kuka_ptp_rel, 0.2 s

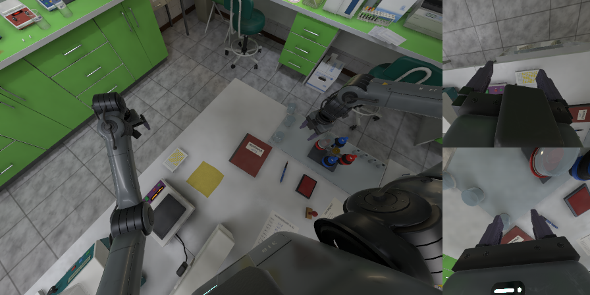R joints 23 102 -53 110 -59 0 22, 283 -563 162, 0 0 -100, -99 17 0, 60. L joints 45 -4 -15 67 0 -105 15, 662 145 228, 14 10 -98, 4 -99 -10, 94. Torso joints 466. Camera 208 -28 813, 31 -18 -93, -50 -86 0

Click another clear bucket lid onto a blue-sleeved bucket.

R: PTP_REL {A1 0.56, A2 -9.21, A3 4.42, A4 -3.14, A5 -6.67, A6 -5.42, A7 1.60}
